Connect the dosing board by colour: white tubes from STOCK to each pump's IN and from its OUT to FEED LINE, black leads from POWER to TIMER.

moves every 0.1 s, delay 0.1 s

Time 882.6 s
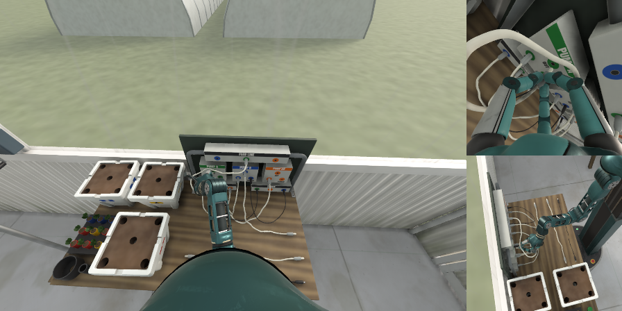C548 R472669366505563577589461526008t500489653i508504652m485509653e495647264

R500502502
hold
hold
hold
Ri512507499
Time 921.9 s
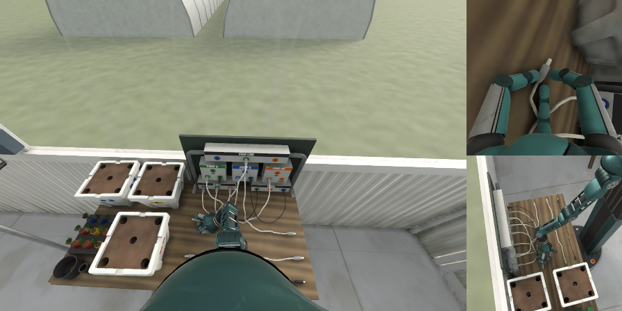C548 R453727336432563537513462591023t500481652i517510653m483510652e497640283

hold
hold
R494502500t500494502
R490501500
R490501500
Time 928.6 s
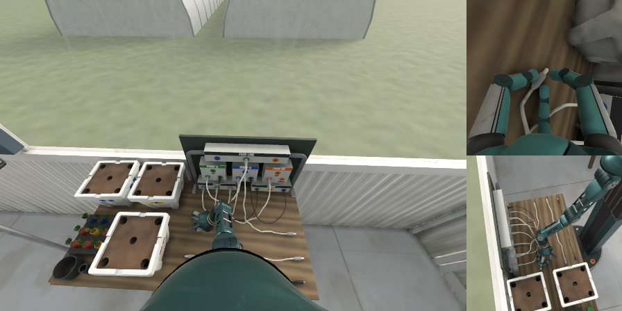C548 R449726338438568540519463591024t500479653i517510653m483510653e494642279

R501505500
hold
hold
R500496501
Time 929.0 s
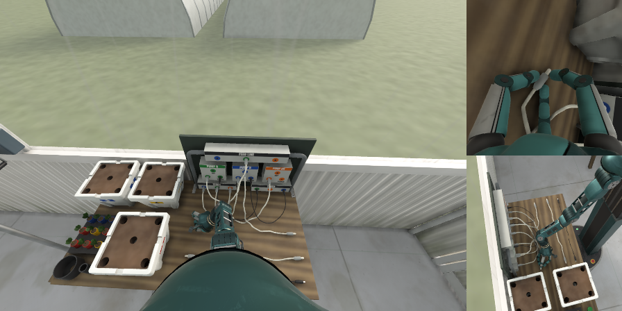C548 R448728339437567540519463591022t500482652i517510653m483510652e494640282

R500489500t500497501
R500484500t500499500
R501484499
R504490497
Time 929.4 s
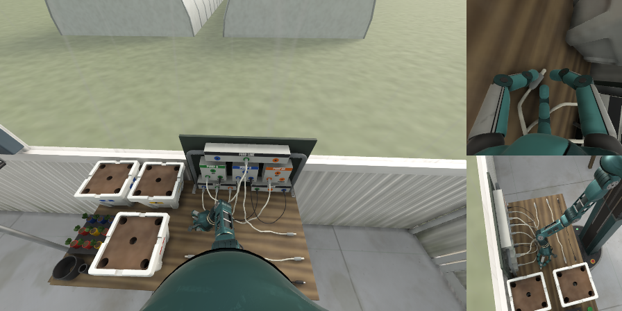C548 R449724338438568540519464591024t500479653i517510653m483510653e495643275

R507497495
R506500497
hold
hold
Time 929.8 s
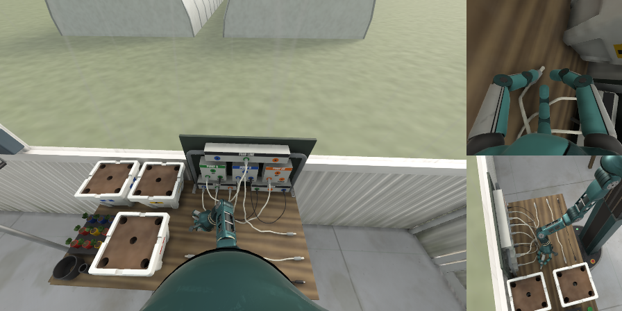C548 R451721337438568540519464591024t500480653i517510653m483510653e496644272

hold
R500504501
R500510502
R501513501
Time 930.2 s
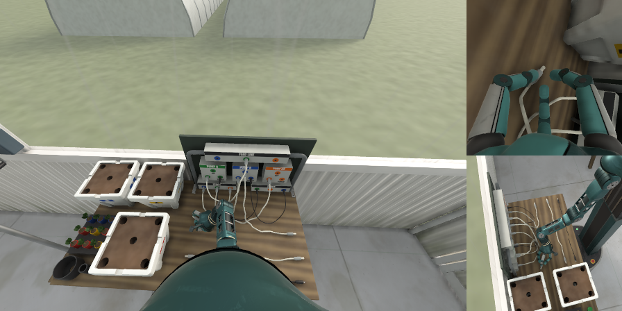C548 R451722337438568540519463591024t500480653i517510653m483510653e496644273

R501513501
R500512500
R500508500
R500505499
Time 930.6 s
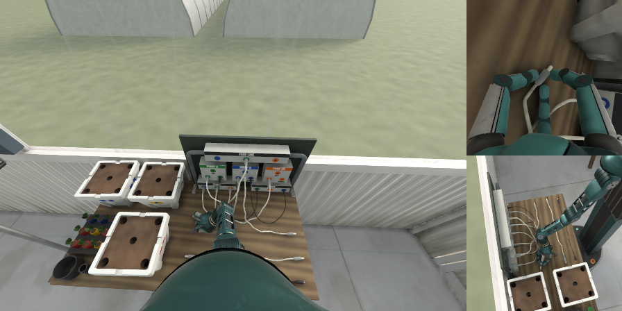C548 R451727337438567540519463591023t500480652i517510653m483510653e495642278

R500504499500501500500
hold
hold
R498502501502501503500t500497502
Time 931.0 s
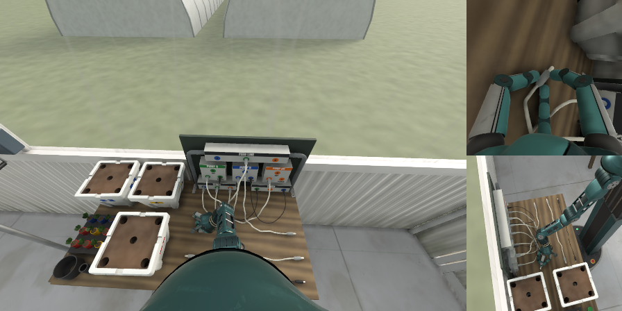C548 R451728338438567541519463591022t500482651i517510653m483510652e495642279

R496501502504502506500
R496502503503502504500t500496502
R496504502
hold
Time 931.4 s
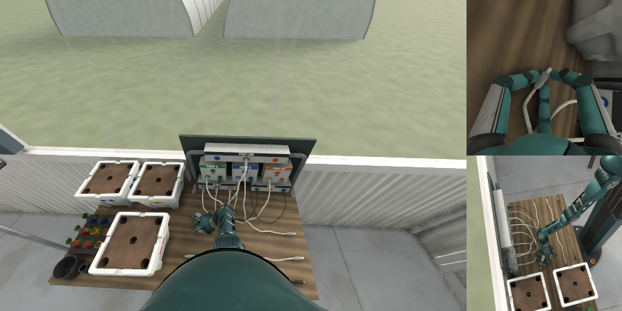C548 R450727338435562544523461589022t500482652i517510653m483510652e495642279

R499503500500500500500t500495502m498501501
R499503500t500494502
hold
Rm497502501
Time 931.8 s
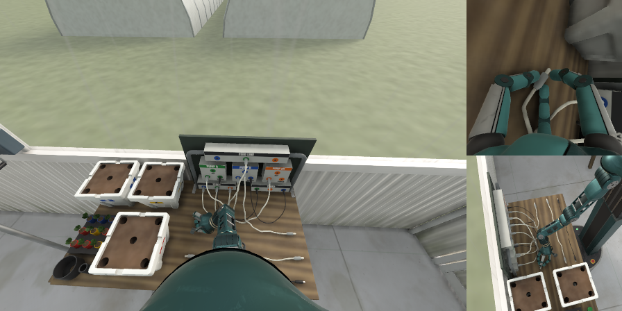C548 R449728339435561544524461589021t500482652i517510653m484509652e495641280

R500501499498500498500t500493503
R502500498497500496500
R502502497t500493503
R501504497m500500501
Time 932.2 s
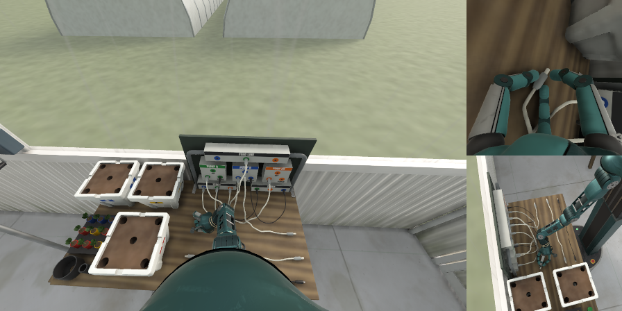C548 R450727338436564543523462590024t500480652i517510653m482510653e495642279

Rm501500500
R501505498499500499500
hold
Rt500493502
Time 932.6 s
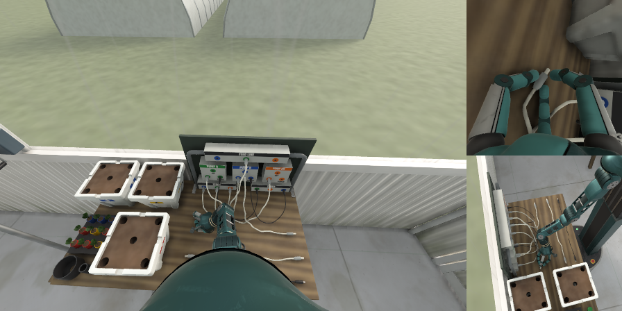C548 R450727339436564543523462590023t500481652i517510653m482510653e495641280

R501504498t500508500m509495500
Rt500523493m520489491
hold
Rt500517494m514491492
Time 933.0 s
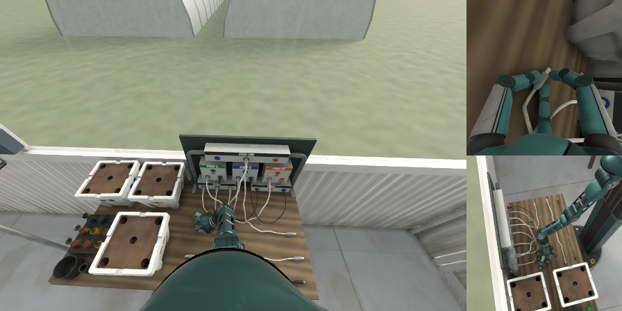C548 R450728338437564543522462590017t500486653i517510653m486508653e495642279

Rt500515494m513491492
Rm514490492
Rm514490492
Rm514490492
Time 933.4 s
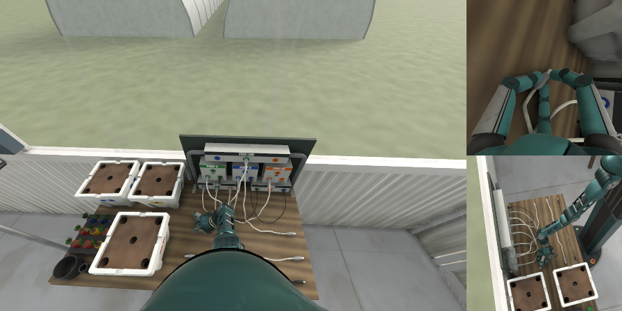C548 R450728338437564543522462590016t500488654i517510653m486508653e495642279

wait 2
R500498500
R500492500
R500480500
R500471499
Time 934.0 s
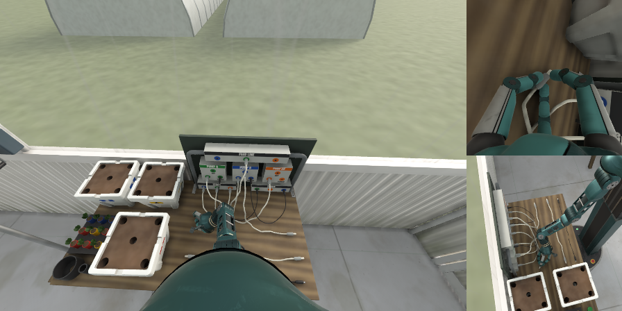C548 R450725338437565543522462590016t500489654i517510653m485509654e496643276

R501463499500501500500
R501457500500502500500
R501453502500504500500
R502450504500506501500
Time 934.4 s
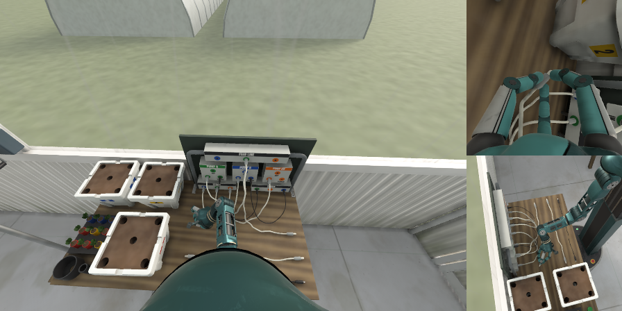C548 R451708338439565544524462589016t500489653i517510653m484509654e496646266

R505451506500510501500
R508454509500514500500
R509462511500517500500
R510471512499518501500
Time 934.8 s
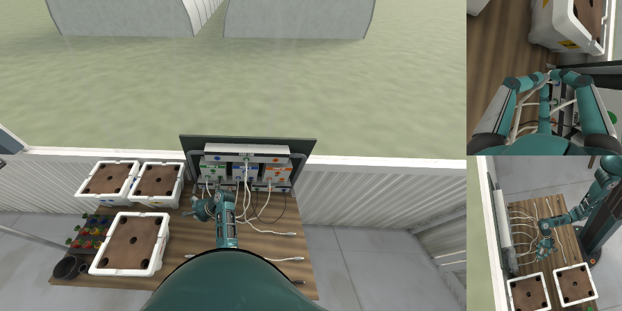C548 R454687342447566554539462584016t500489653i517510653m484509654e497648260

R511477513499518501500
R512479515500518500500
R513480516501518500500
R514481517500518500500
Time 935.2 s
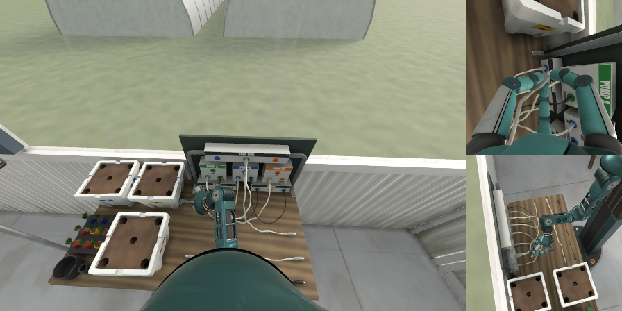C548 R459677348464566566561463570016t500490653i517510653m484509654e497648258

R515482517500518500500
R515483518500518500500
R514486519500518499500
R514489521500517499500
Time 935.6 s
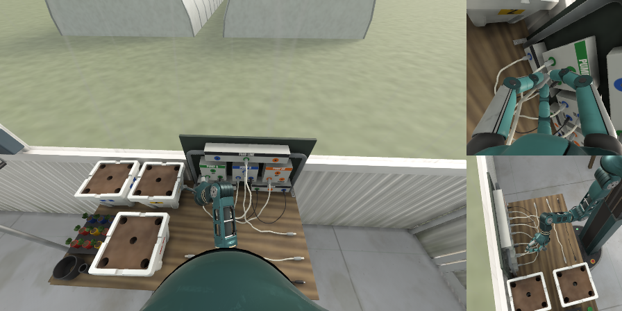C548 R466669356483566573578464551016t500490653i517510653m484509654e497648261

R512496524500515500500
R509504526500512500500
R506507521500507500500
R503507514
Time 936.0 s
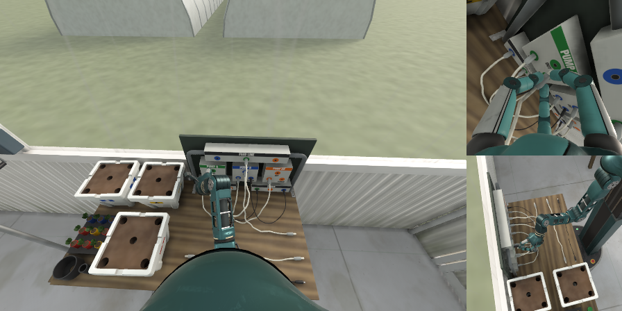C548 R472668367499567575587463534016t500490653i517510653m484509654e495646267

R501505507
R500501502500500500500
hold
hold
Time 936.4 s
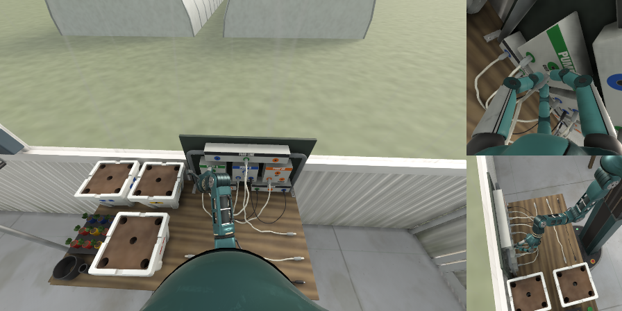C548 R472670369500567575587463533016t500490653i517510653m484509654e495645270

hold
Ri511506500
Ri516509500
hold
hold
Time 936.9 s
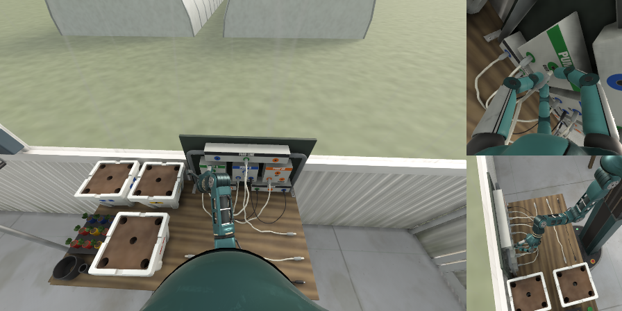C548 R472670369500567575587463533024t500490653i527516653m484509654e495645270

hold
hold
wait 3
Ri484491500
hold
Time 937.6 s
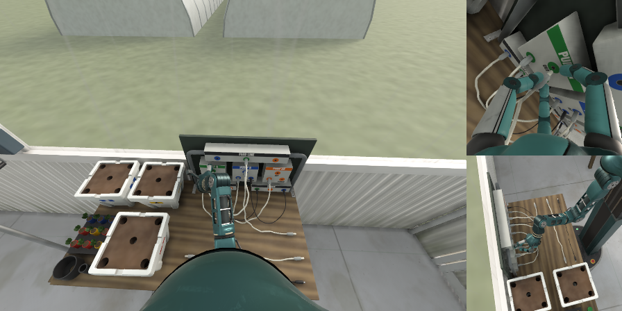C548 R472670369500567575587463533028t500490653i533519653m484509654e495645270

hold
hold
hold
hold
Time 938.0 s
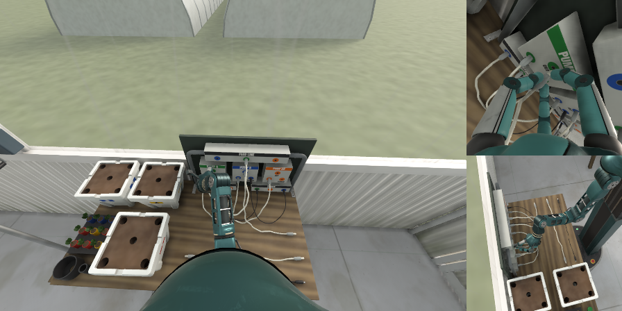C548 R472670369500567575587463533016t500490653i518510653m484509654e495645270

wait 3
R500502500503499500500
R499503501507497499500
R499503501508497499500
R500503501508497500500
